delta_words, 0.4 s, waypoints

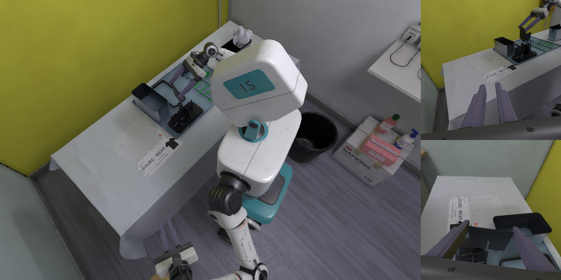R -187 1006 829, -69 58 -44, -53 0 85, 91. L -173 943 151, -38 44 81, 91 0 43, 20. Base. Camera 1990, -1 88 47, 100 1 0

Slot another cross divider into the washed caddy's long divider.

R left 7 down 13 near 65 ccw 16 close 7 L right 0
